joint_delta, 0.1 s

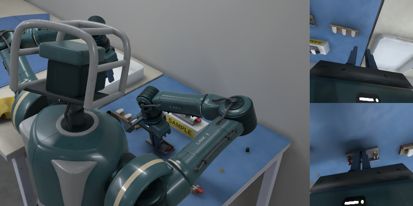R joints 107 6 -103 110 -88 76 -76, 351 48 24, 18 1 -98, 2 100 1, 6. L joints 145 74 -122 123 106 -93 46, 369 320 158, 18 0 -98, 1 100 0, 24. Torso joints 247. Base. Camera -354 -643 903, 57 57 -58, 71 -70 2

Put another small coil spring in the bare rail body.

R500500500500500500500499
